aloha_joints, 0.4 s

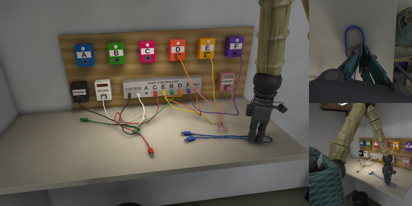R joints 170 34 -91 133 38 -17 -110, 52 -688 22, 0 0 -100, 30 95 0, 4. Torso joints 608. Base. Camera 386 39 527, 6 -89 -44, -100 -6 -3
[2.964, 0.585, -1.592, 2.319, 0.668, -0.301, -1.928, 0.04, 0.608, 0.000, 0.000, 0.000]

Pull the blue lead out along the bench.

[2.973, 0.585, -1.594, 2.319, 0.668, -0.298, -1.930, 0.36, 0.608, 0.000, 0.000, 0.000]
